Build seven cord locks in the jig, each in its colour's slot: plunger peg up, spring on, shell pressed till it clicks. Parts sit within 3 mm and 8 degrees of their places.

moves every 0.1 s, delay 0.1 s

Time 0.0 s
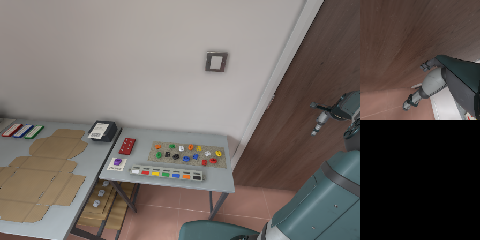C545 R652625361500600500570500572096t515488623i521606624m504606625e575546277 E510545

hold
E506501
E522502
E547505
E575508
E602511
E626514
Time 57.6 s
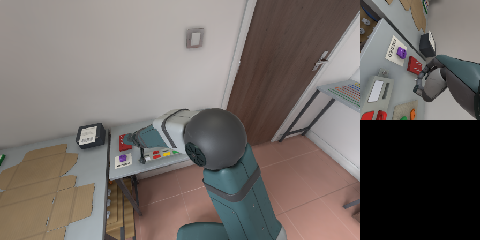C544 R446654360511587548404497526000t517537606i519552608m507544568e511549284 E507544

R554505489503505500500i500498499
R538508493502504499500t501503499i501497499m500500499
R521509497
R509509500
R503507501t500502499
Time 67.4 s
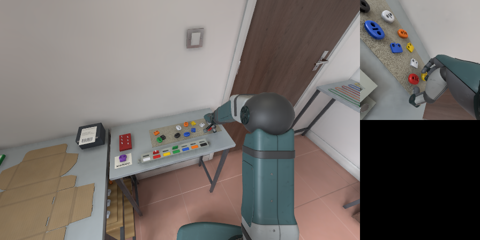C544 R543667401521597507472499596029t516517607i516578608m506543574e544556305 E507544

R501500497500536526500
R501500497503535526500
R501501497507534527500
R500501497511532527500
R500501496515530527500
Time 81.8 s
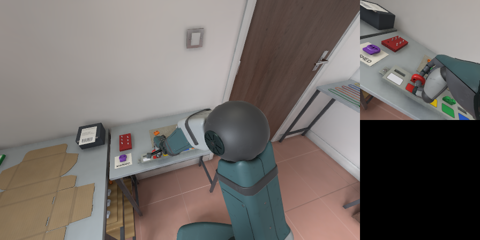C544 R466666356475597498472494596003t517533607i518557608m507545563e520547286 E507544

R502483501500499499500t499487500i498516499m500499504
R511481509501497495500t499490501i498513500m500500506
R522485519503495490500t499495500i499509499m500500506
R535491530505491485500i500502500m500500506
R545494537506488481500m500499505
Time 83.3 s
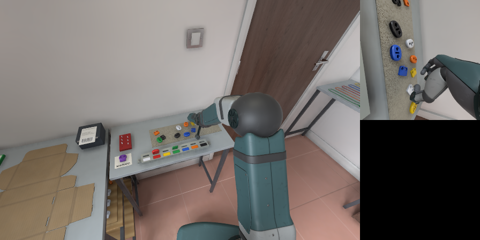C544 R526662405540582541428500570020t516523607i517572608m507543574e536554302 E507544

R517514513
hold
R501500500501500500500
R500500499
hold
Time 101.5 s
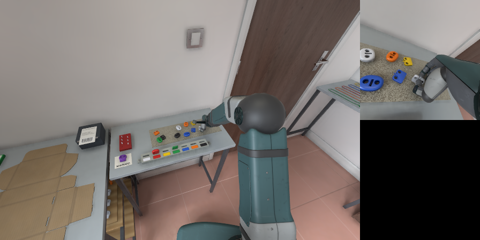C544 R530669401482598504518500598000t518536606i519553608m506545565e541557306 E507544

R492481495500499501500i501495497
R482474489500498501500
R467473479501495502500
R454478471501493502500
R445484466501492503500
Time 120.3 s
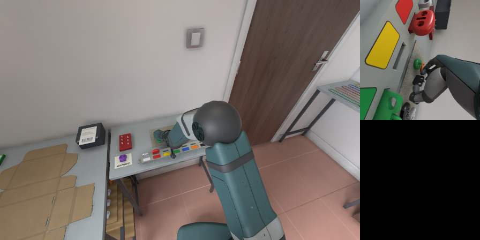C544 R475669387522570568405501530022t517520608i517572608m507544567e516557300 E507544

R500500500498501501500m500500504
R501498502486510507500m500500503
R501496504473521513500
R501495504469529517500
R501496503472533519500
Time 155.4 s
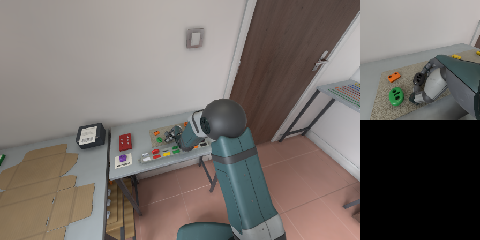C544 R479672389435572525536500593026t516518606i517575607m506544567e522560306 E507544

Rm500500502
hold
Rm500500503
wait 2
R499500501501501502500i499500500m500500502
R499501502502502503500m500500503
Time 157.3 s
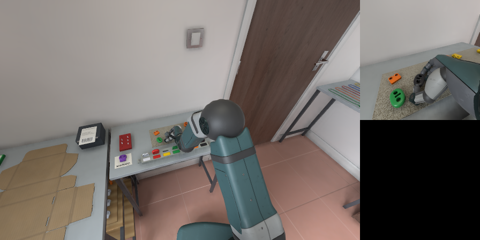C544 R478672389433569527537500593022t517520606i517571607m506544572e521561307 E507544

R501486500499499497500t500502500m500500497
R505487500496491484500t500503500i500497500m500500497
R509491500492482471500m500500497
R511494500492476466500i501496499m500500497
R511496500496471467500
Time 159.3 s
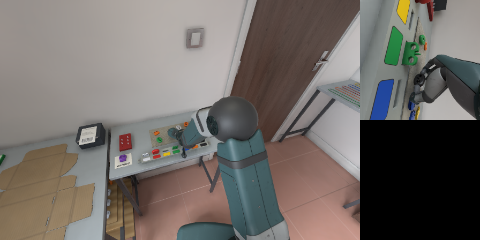C544 R495669389530573561411497546021t517521607i517571608m506544567e524555301 E507544

R500500500t500501500i500499500
Rt500499500i500501500
Rt499496500i500503500
Rt499494501i500505500
Rt497494501i499507499m500500503
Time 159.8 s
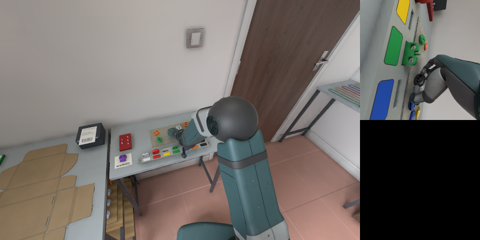C544 R495669389530573561411497546024t516519607i517573608m506544567e524555301 E507544

Rt500498500i499504500m500500505
Rm500500506
R500499500498502501500
R501496501487510508500m500500503
R501493502477520515500
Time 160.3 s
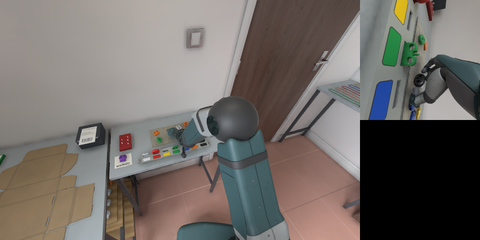C544 R495669389530576558412497548030t516516607i516578608m506544573e524555301 E507544

R501493502474527520500
R501496502476531521500
R501498502480533522500
R501499502485535523500
R502499501489536525500
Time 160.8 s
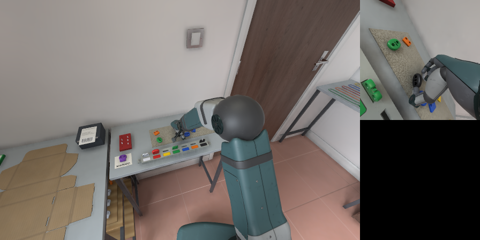C544 R495668388512599508450499587030t516516607i516578608m506544574e527554300 E507544

R502499500492534523500
R501499500495521515500
hold
R500500500500501501500
hold
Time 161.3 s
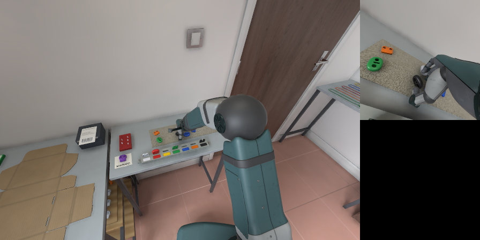C544 R494667388486599498488500599030t516516607i516578608m506544574e528554301 E507544

R500500500500502501500t501505500i501495500
R501501500500512509500t501512500i501489500
R502501499500523519500i501488500
R503502498502527524500t500504499i500499499
R503503498505526526500i500499499m500500498
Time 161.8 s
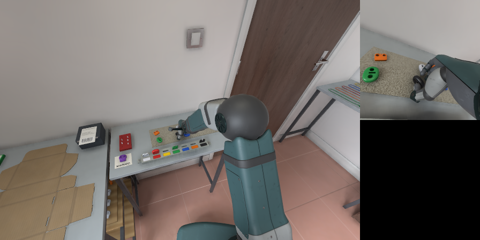C544 R494668388464593506515500599014t517526607i517568608m506544574e529554301 E507544

R502504498507524527500t501502500i501497500m500500501
R502504498509520526500t500495500i501496500m500500499
R502503499506512517500t500499500i500497500m500500501
Rt500500499
R500500500t500505499i500498499m500500498
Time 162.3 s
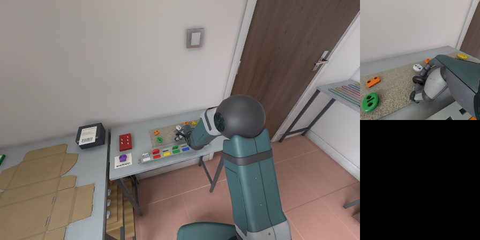C544 R494668388440575528543500590016t517524607i518566607m506544574e528555303 E507544

R500500499500500500500t500503500i500500501m500500501
Rt500501500i500498500m500500499
R500500500t500504501i500496501m500500501
Rt501504500i501495500m500500501
Ri501495500
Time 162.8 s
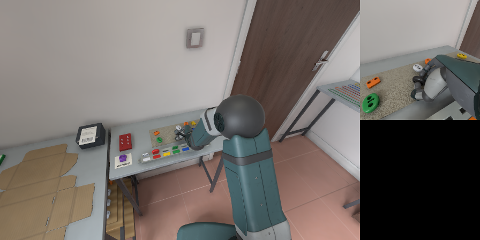C544 R494668388440574528543500590008t517529607i518562608m506543574e528556303 E507544

Rt501503500i501495500
Rt500503500i500495500
Ri500495500
Ri500499500
Rt500500499i500498499m500500499
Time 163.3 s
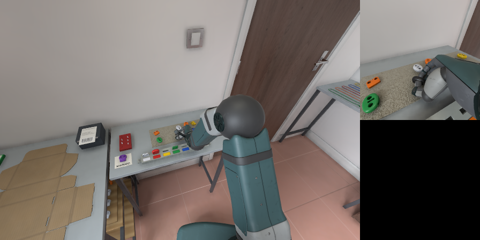C544 R494668388440574528543500590002t518533607i518557609m506543574e528556303 E507544

R500500500499499498500m500500497
R499500501495491488500t500502499i500497498
R499500501492482477500m500500497
R499499501492476472500
R500499501495473472500
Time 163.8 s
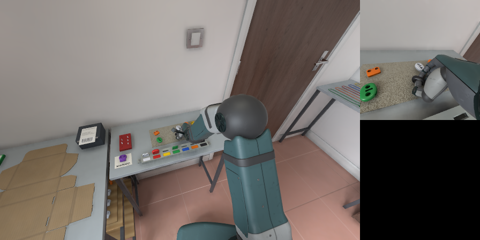C544 R494669388455588513527499596002t518533606i518557608m506543571e529554302 E507544

R500499501498471473500
R499500501501469475500
R498500500503468476500
R499500500505468476500
R499500500508468477500
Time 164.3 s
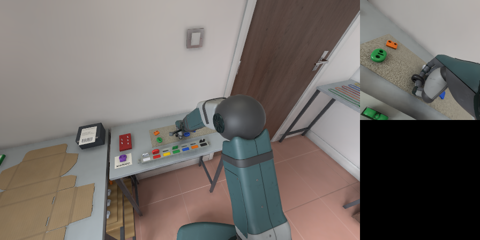C544 R496669388498600501471499596001t518533606i518557608m506543570e528554301 E507544

R499500500511468478500
R498500499514469479500
R499500499516472481500
R499500499511482488500
hold
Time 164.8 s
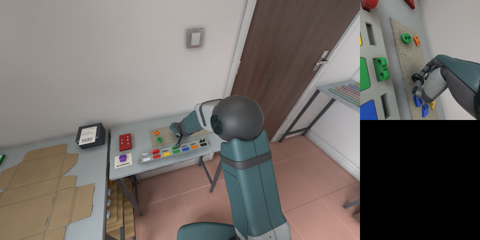C544 R496669389527591531425500567001t518533606i518557608m506543570e526554300 E507544

R500500500
hold
Rt500502499i500496499m500500499
Rt500504498i501495498m500500497
Ri501494498
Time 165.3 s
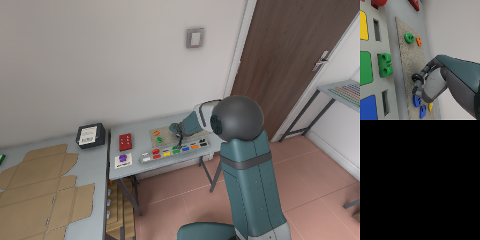C544 R496669389528590532424500565001t518533606i518556608m507543569e526554300 E507544

R500496500t500505498i501494497m500500497
R502489500m500500497
R509480497499503501500
R519473494498507503500m500500497
R536473488496515507500
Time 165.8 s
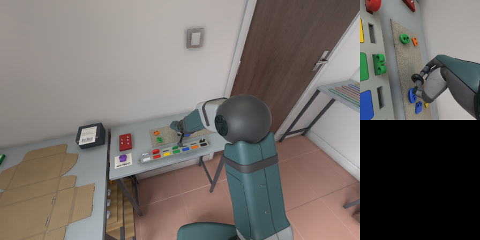C544 R499663388528591531426500567001t518534607i518556608m507543565e527551297 E507544

R552478483495522510500
R560488480495525511500t501505497m500501499
R560495481496526511500
R548502485497522509500
R534506490498515506500
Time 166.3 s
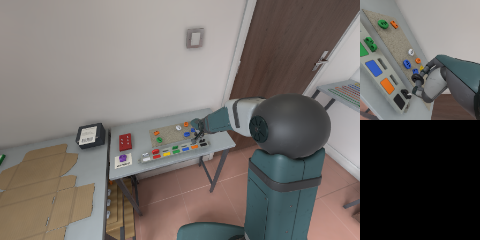C544 R526656377518598513461494592002t518534607i518556608m507544563e539542284 E507544

R519507495499508503500
R509505499
hold
hold
hold
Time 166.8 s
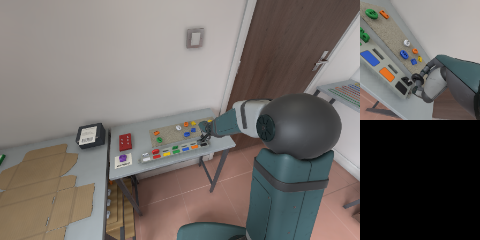C544 R531658376516598511468494595002t518534607i518556608m507544563e541542285 E507544

R500500500
hold
R497502498
R495503497500499500500
R496505498
R498507500
R499508500
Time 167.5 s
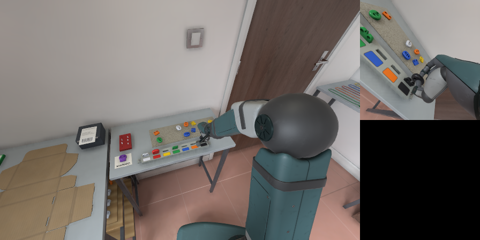C544 R529659375516598511467494594002t518534607i518556608m507544563e540543285 E507544

R500508500
R500508500
R500509500
R500508500
R500506500
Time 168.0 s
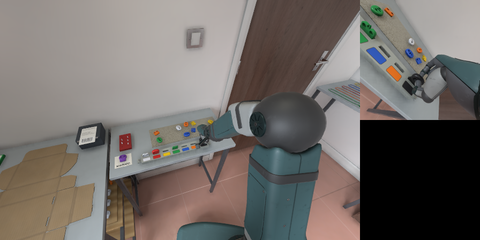C544 R529664375516598511467494594002t518534607i518556608m507544563e540544288 E507544

R500505500
R500506500
hold
hold
hold
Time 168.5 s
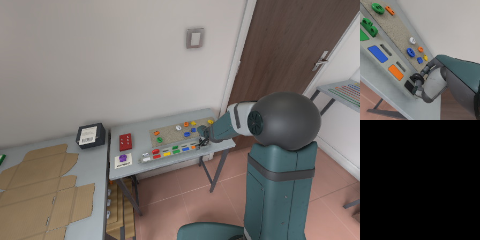C544 R529665376516598512467494594002t518534606i518557608m507544563e540545290 E507544

R500500501
hold
hold
R500501500
R500500500
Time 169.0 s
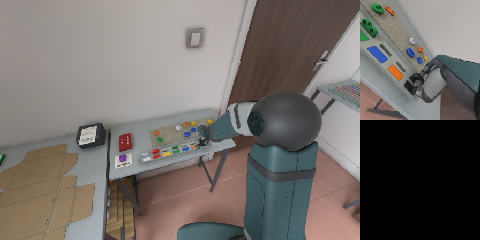C544 R529665376516598511467494594002t518534606i518557608m507544563e540545290 E507544

hold
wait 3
R500502500t500502499i501496498
R500504500500501501500t499500500i500499500
R500504500t500498500i500502500
R500502500500500500500t500495501i499504500
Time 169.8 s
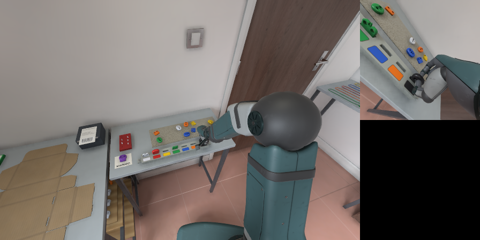C544 R529665376515598511468494594002t518534606i519557608m507544563e540545290 E507544

R501493500t499490500i498513499m500499503
R500484501500500500500t498485501i498518499m500500506
R496482508498506506500t499490500i499513499m500498507
R491486518496514512500i499506500m500500506
R487493526495521518500m500500505
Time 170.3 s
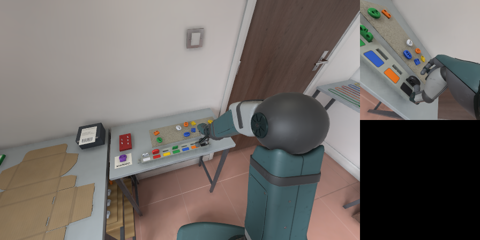C544 R528660378510599509474494596024t516519607i517574607m507543569e540544288 E507544

R484499530495526522500m500501504
R483505533497528524500
R483512532500527523500
R486519525502520518500
R490522516502513512500
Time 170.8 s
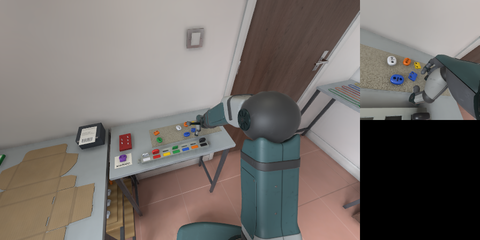C544 R519661392477597505517499598025t517519607i516574608m507544574e538550298 E507544

R495515508501507506500
R499506503501502502500
hold
hold
R503509504500501500500
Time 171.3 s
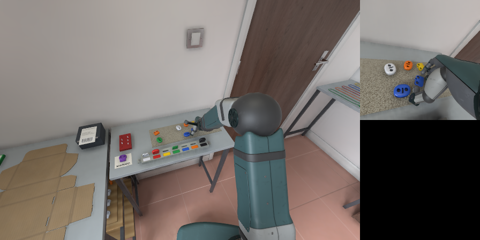C544 R516668397467594510529500596025t517519607i516574608m507544574e537555304 E507544

R505516508
R504513507500501500500
R501505503
hold
hold
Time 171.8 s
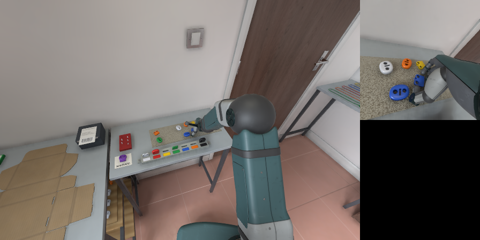C544 R517672399467594510530500595025t517519607i516574608m507544574e537558308 E507544

Rt500505500i500495500
hold
Ri501495500
Ri501495500
Rt500502500i500495500
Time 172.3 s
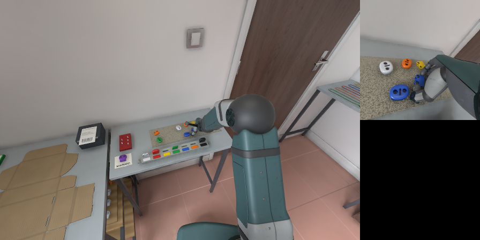C544 R517672399467594511530500595018t517523607i517569608m507544574e537558308 E507544

Rt500502500i500495500
Rt500499499i500499499
Rt500501499i500498499m500500497
R502500499499494495500
R506499499497484485500t500504499i500497499m500500497
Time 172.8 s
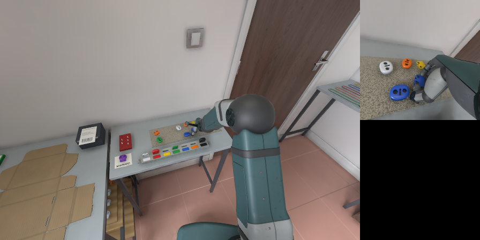C544 R517672399469595509527500596016t517524606i517566608m507544572e537558307 E507544

R508499498496475479500t500503499m500500497
R508500498498472477500t500502500m500500497
R507500498501471477500
R506500498503470477500
R505500498505470477500
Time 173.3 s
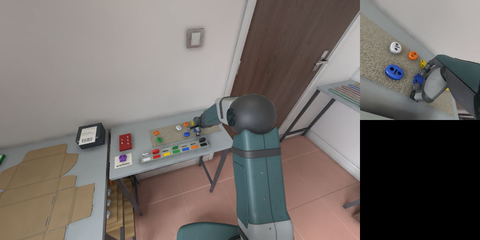C544 R522672398503600502483499599015t518525606i517567608m507544568e537558307 E507544

R504501498508471478500
R504501498511471478500
R503501498514473478500t499501499i501496499
R502501498517475478500m500500499
R502501498520477478500
